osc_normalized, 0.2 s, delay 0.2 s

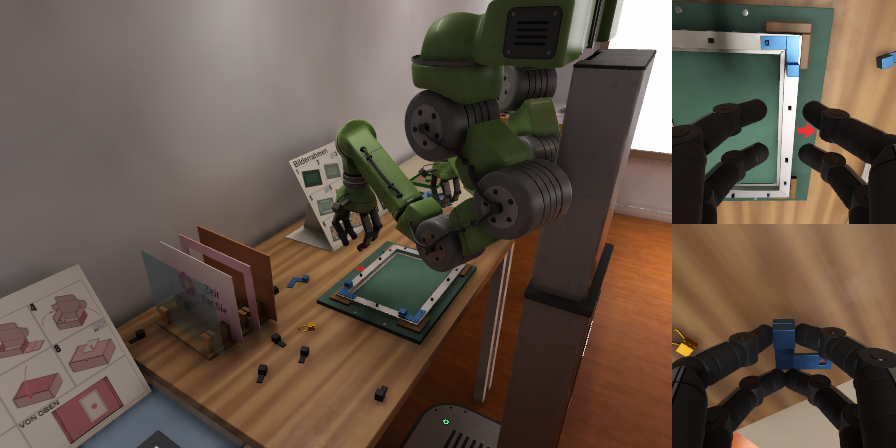R 315 -406 81, -6 -11 -99, 85 -53 1, 11, tips 18 -13 147, 18 14 146, -18 7 144, -18 -6 145. L 335 94 157, 4 -5 -100, 100 2 3, 25, tips 18 21 147, 18 -20 147, -18 -19 147, -18 20 147. Base. Camera -189 880 668, 54 -72 -44, -81 -58 -3

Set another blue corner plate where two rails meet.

[0.189, 0.243, 0.014, -0.015, 0.019, 0.500, 1.00, 0.000, -0.013, 0.006, 0.000, 0.018, 0.009, 0.000, 0.011, 0.007, 0.000, -0.007, 0.004, 0.003, 0.000, -0.001, 0.000, 0.000, 0.000, 0.60, 0.000, 0.000, 0.000, 0.000, 0.000, 0.000, 0.000, 0.000, 0.000, 0.000, 0.000, 0.000, 0.000, 0.000, 0.000]
